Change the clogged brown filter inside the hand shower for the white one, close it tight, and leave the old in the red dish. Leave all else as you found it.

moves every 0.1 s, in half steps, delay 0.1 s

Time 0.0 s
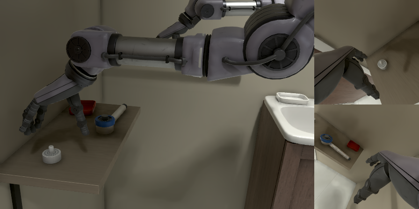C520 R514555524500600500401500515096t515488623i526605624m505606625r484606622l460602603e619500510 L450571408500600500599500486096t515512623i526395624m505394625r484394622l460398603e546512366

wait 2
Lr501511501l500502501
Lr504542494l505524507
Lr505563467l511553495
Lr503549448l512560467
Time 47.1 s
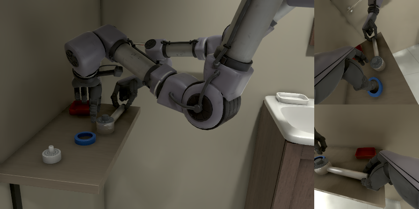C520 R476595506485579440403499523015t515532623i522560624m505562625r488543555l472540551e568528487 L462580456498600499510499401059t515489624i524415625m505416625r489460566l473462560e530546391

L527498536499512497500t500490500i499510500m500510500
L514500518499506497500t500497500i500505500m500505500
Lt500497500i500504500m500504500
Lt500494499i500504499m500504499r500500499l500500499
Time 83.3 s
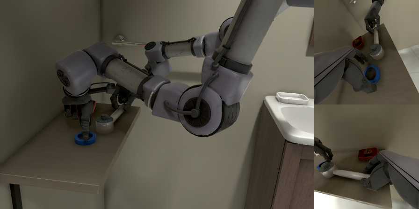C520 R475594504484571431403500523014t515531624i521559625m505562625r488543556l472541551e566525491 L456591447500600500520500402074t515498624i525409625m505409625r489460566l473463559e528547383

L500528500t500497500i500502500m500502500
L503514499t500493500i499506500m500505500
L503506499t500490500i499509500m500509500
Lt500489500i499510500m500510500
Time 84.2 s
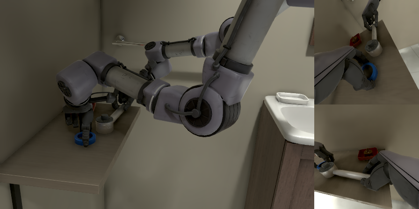C520 R475594504484570431403500523014t515531624i521559625m505562625r488543556l472541551e566525491 L456596447500600500520500402054t515487624i524419625m505418625r489460565l473463559e528547384

Lt503465491i499518497r500500497
Lt503465491i498520497m500519495r500500497l500500498
Lt503467492i499519497l500500498
Lt503470493i499517497m500517496r500500497l500500498
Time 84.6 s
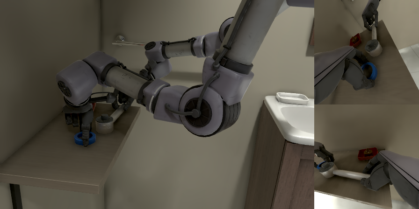C520 R475594504484570431403500523014t515531624i521559625m505562625r488543556l472541551e566525491 L456596447500600500520500402052t514486624i524420625m505418625r489460561l473463556e528547384

Lt503474494i499514498m500514497l500499498
Lt503478496i499512499m500512498r500499497l500499498
Lt502480497i499511499m500511498l500499498
Lt502482497i499510499m500510498r500499498l500499498
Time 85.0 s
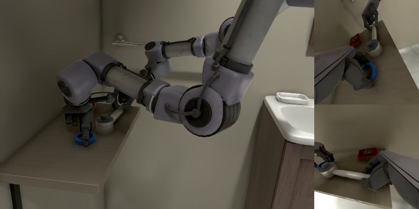C520 R475594504484570431403500523014t515531624i521559625m505562625r488543556l472541551e566525491 L456596447500600500520500402052t515486624i524420625m505419625r488459558l473462553e528547384

Lt502483498i499509499m500509498r500499498
L500494500t502482497i499510499m500510498l500499499
L500486500t502477496i499512498m500512497r500499499l500499499
L501474498t502473495i499514498m500513497
L503460499t502471494i499515498m500514497
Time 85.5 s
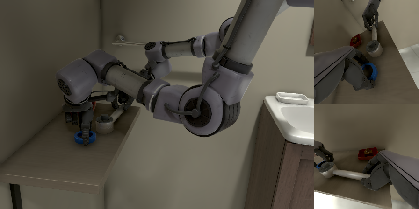C520 R475594504484570431403500523014t515531624i521559625m505562625r488543556l472541551e566525491 L456594447500600500520500402052t515487624i524420625m505419625r488458556l472460551e528547384

L502446501
L505442508500502500500
L522456532500510500500t503472494i499514498
L540478558498516499500
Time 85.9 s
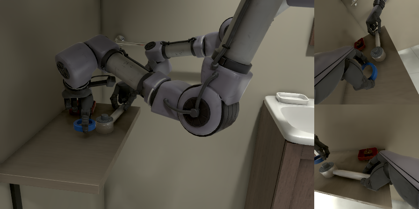C520 R475594504484570431403500523014t515531624i521559625m505562625r488543556l472541551e566525492 L456584448500600500520500402052t515487624i523420625m505419625r488457556l472460551e528547384

L548492576499520497500t502474495i499513498m500513497
L547500574501522498500t502475495
L533512549500516500500t502476496m500512498
L517524524t502477496i499512499
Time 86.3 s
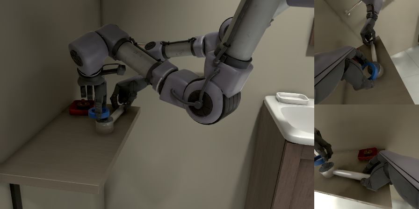C520 R475594504484570431403500523014t515531624i521559625m505562625r488543556l472541551e566525491 L465581462500600500506500400052t515487624i523420625m505419625r488457556l472460551e532546398

L506518507
L502508501
Lt502478497m500512498
hold
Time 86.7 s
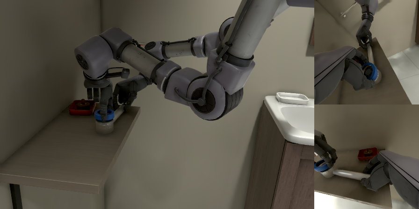C520 R475594504484570431403500523014t515531624i521559625m505562625r488543556l472541551e566525491 L467584465500600500503500400052t515486624i524420626m505418625r488457556l472460551e534545401

Rt502531487i499482492
hold
Lt503476495
hold
hold
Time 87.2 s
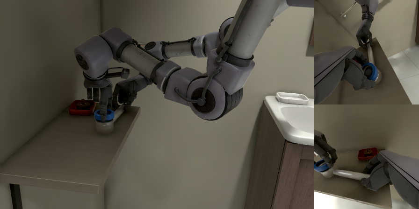C520 R475594504484570431403500523014t515531624i521559625m505561625r488543556l472541551e566525491 L467584465500600500503500400052t515487624i523420626m505419626r488457556l472460551e534545401

L503508499502500501500
L503512499503500503500
L500512500
L497506501t501477496
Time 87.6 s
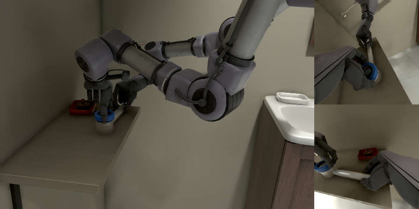C520 R475594504484570431403500523014t515531624i521559625m505561625r488543556l472541551e566525491 L467586465499600501503501400052t515487624i523420626m505419626r488457556l472460551e534546400

L499504497
L504502495t501478497
L506502496
L506502500
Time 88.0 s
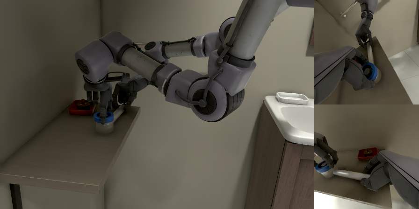C520 R475594504484570431403500523014t515531624i521559625m505561625r488543556l472541551e566525491 L467586465499600501503501400052t515487624i523420626m505419626r488457556l472460551e534546400

L505502504
hold
L499502504t503476496
L497502501
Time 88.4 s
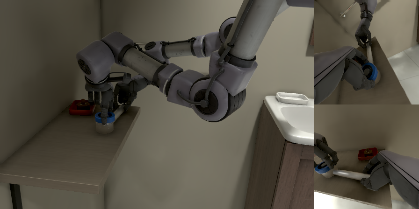C520 R475594504484570431403500523014t515531624i521559625m505561625r488543556l472541551e566525492 L467587465499600501503501400052t514487624i523420626m505419626r488457556l472460551e535546400

L496502499
L497502497
L500502494
L504502495
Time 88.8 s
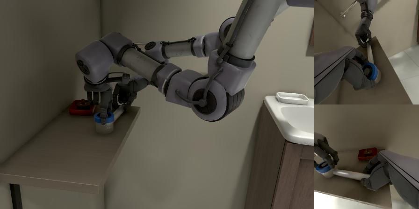C520 R475594504484570431403500523014t515531624i521559625m505561625r488543556l472541551e566525491 L467587465499600501503501400052t515487624i523420626m505419626r488457556l472460551e534545400

L506502496
L506502500
L506502502
L502502505
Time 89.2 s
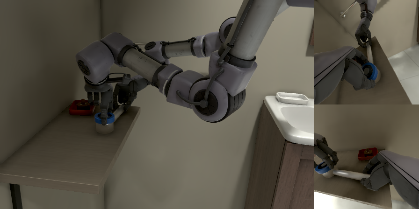C520 R475594504484570431403500523014t515531624i521559625m505561625r488543556l472541551e566525491 L467587465499600501503501400052t515487624i523420626m505419626r488457556l472460551e535546400

L499502504
L497500503
L498500499
L499500497
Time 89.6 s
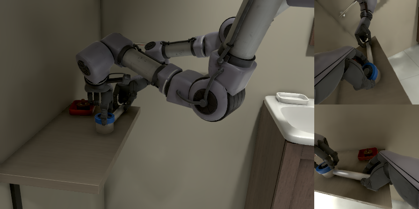C520 R475594504484571431403500523014t515531624i521559625m505561625r488543556l472541551e566525492 L467587465499600501503501400052t515487624i523420626m505419626r488457556l472460551e535546400

L501504498
L503506499
L504506500t501476496
hold
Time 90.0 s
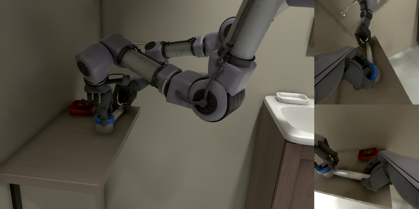C520 R475594504484570431403500523014t515531624i521559625m505561625r488543556l472541551e566525492 L467588465499600501503501400052t515487624i523420626m505419626r488457556l472460551e534546400

hold
L502500501499508497500t501481498i500509499m500509498
L502500501497522497500t501484498i500507499m500508498
L500500500496556499500t501486498i500506499m500506498
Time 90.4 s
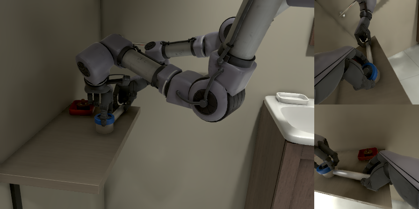C520 R475594504484571431403500523014t515531624i521559625m505561625r488543556l472541551e566525492 L467588465499600501501501400052t515487624i523420626m505419626r488457556l472460551e534545400

L501500498498588499500t501487499m500506499
L498500499500606500500
L500500500501610498500t501483498i500507499m500507499
L500500500501608498500t501481497i500508499m500508498
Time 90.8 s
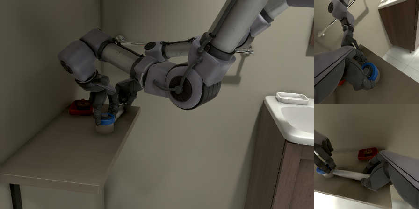C520 R475594504484571431403500523014t515531624i521558625m505561625r488543556l472541551e566525491 L467588465499600500448499415053t515488624i523420625m505419625r488457556l472460551e520540405

L500500500500610500500t500480497
L502500501498608499500i500509499
L502500501498602499500t500486498i500507499m500506499
L502498501498564499500t500495500i500502500m500502500
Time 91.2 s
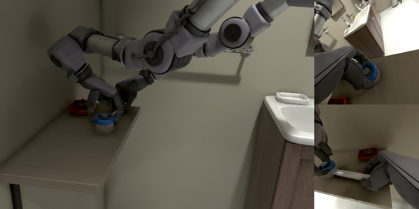C520 R475594504484571431403500523014t515531624i521558625m505561625r488543556l472541551e566525491 L467588464500600500403500477053t515487624i523420625m505419625r488457556l472460551e507524421

Lt501500500i500499500m500499500
L502500501t500501500
L502500501499492502500i500499500m500499500
L502500501500454500500t500501500i500499500m500499500
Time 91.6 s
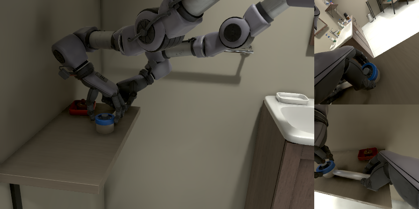C520 R475594504484571431403500523014t515531624i521558625m505561625r488543556l472541551e566525492 L467588465500600500400500504056t516489624i524419625m505418625r488457556l472460551e504517428

L502502501500416500500t500502500i500497500m500497500
L501502496500396500500t500506500i501493500m500494500r500501503l500501502
L503502497500392500500t500505500m500495500r500501505l500501504
L503502499500388500500i500497500r500501505l500501505
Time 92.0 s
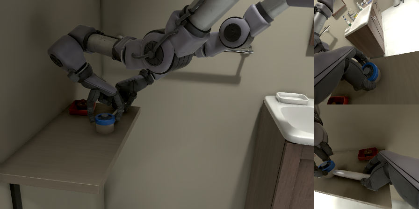C520 R475594504484570431403500522014t515531624i521558625m505561625r488543556l472541551e566525492 L467588465500600499410499456062t515492624i524415625m505415625r488458556l472460551e510529416

L504502500502388501500r500501506l500501505
L504502501502388501500r500501505l500501504
L502502501502392501500t500498500i500502500m500502500r500501504l500501504
L501500503502392501500t500494500i499505500m500505500
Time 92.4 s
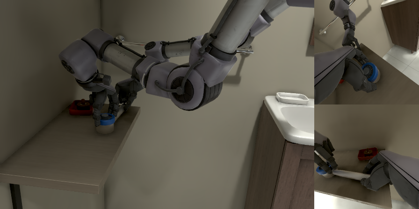C520 R475594504484570431403500522014t515531624i521558625m505561625r488543556l472541551e566525492 L467588465500600499470499405069t515495624i524412625m505412625r489459564l473462557e525543402

L503500499502398501500t500495500i499506500
L503500499502436501500t500495500i499505500m500505500
Lt500496500i500505500m500505500
Lt500496500
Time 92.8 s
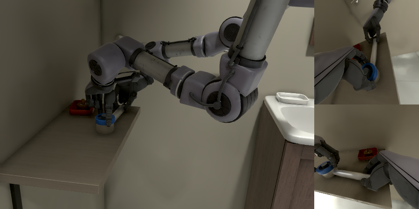C520 R475594504484570431403500523014t515531624i521559625m505562625r488543556l472541551e566525492 L467588465501600500534500406058t515490624i524418625m505417625r489460566l473462560e542546402

L501502498499508502500t500494500m500502500l500500499
L501502498497544501500t501480497i499509499m500508498r500500498l500500498
L501502498498584499500t502467493i499516498m500515496r500500497l500500497
L499500497501606498500t502466492i499517498m500516496
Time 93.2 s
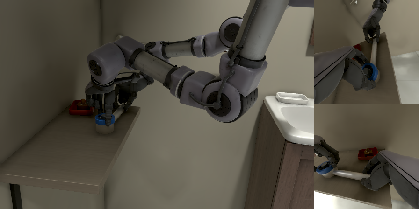C520 R475594504484571431403500523014t515531624i521559625m505562625r488543556l472541551e566525492 L467588465500600500524500403054t515488624i524419625m505419625r489460565l473462559e540546402

L501500498501608498500t501470494i499514498m500514497r500500497l500500498
L500500500501610498500t501475496i499512499m500512498r500500497l500500498
L500500500501608498500t501480497i499509499m500509498l500500498
L500500500501610498500t501485498i500506499m500507499r500499497l500500498
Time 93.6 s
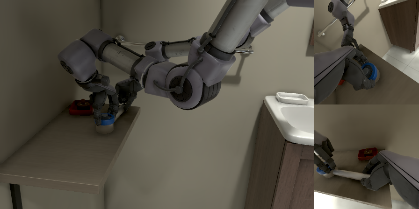C520 R475594504484571431403500523014t515531624i521558625m505561625r488543556l472541551e566525492 L467588465500600500449499414052t515487624i523421625m505419625r489460561l473462556e520540405

L500500500500610500500t501489499i500505500m500505500l500499498
L501500503500612500500t500491499i500504499m500504499r500499497l500499498
L502500501498600499500t500493500i500503500m500503500
L504500501498564499500t500497500i500501500m500501500r500500501l500501500
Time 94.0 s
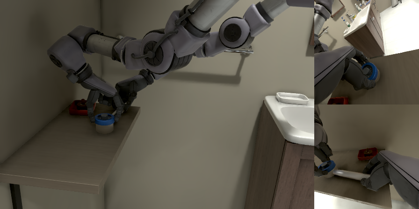C520 R475594504484571431403500523014t515531624i521558625m505561625r488543556l472541551e566525491 L466588465500600501403500477054t516488624i524419625m505419625r488459558l473462553e507525421

Lt500499500i500500501m500499500l500501501
Lt499500500i500499500
Rt504531487 L502500501500492500500t499500500m500499500l500500501
L502500501500454500500t499500500i500499500m500499500
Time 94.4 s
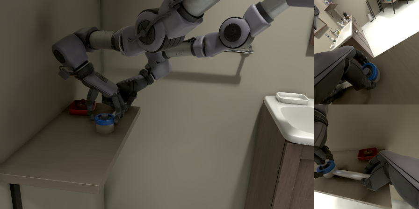C520 R475594504484571431403500523014t515531624i521558625m505561625r488543556l472541551e566525492 L467588465500600500400500504056t516490625i524418626m505418625r488459559l473462554e505517427

L503502499500416500500t499502500i500497500m500497500
L504504495500396500500t499507500i501493500m500493500r500501502l500500502
L503502497500390500500t500505500i501495500m500495500r500501505l500500503
L503500499501390498500r500501505l500500504
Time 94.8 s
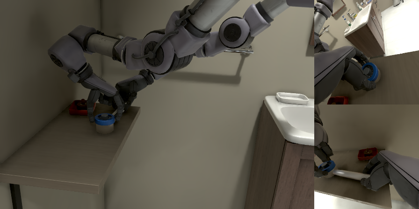C520 R475594504484571431403500522014t516531624i521558625m505561625r488543556l472541551e566525492 L467588465499600500410499456063t515492625i524415626m505414625r488459559l473462555e510529416

L502500501503390499500r500500504
L502502501502390501500r500500503l500500502
L504502500500392500500t500499500i500501500m500502500
L504502501500390500500t500495500i500504500m500505500l500500501
